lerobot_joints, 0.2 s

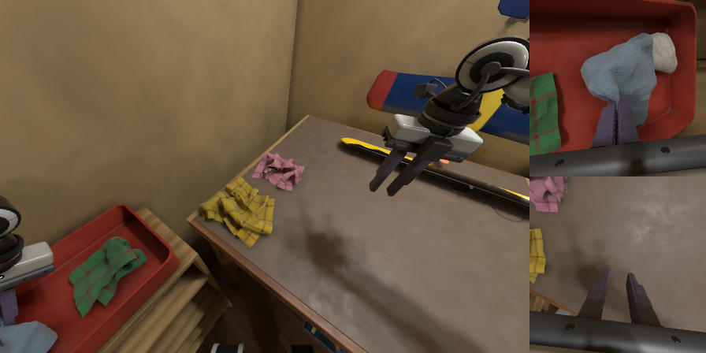R joints 106 62 -94 108 -77 93 62, 434 -284 981, 2 8 -100, -26 -96 -8, 30. L joints 42 97 -63 124 80 -101 -96, 183 509 848, -44 30 -85, -69 49 53, 3. Torso joints 329. Base. Head 0 45. Camera 151 0 1300, 71 0 -71, 0 -100 0
{"right_j1.pos": 106.0, "right_j2.pos": 61.9, "right_j3.pos": -94.0, "right_j4.pos": 107.6, "right_j5.pos": -77.5, "right_j6.pos": 93.1, "right_j7.pos": 61.5, "right_grip.pos": 24, "left_j1.pos": 41.7, "left_j2.pos": 97.3, "left_j3.pos": -63.2, "left_j4.pos": 123.7, "left_j5.pos": 79.8, "left_j6.pos": -101.3, "left_j7.pos": -95.5, "left_grip.pos": 3, "t1.pos": 328.7, "forward.pos": 0.0, "left.pos": 0.0, "turn_left.pos": 0.0, "pan.pos": 0.1, "tilt.pos": 45.0}

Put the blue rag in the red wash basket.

{"right_j1.pos": 106.0, "right_j2.pos": 61.9, "right_j3.pos": -94.0, "right_j4.pos": 107.6, "right_j5.pos": -77.5, "right_j6.pos": 93.1, "right_j7.pos": 61.5, "right_grip.pos": 24, "left_j1.pos": 42.2, "left_j2.pos": 98.0, "left_j3.pos": -63.4, "left_j4.pos": 124.4, "left_j5.pos": 80.4, "left_j6.pos": -95.6, "left_j7.pos": -95.2, "left_grip.pos": 0, "t1.pos": 328.7, "forward.pos": 0.0, "left.pos": -0.1, "turn_left.pos": 0.0, "pan.pos": 0.3, "tilt.pos": 45.0}
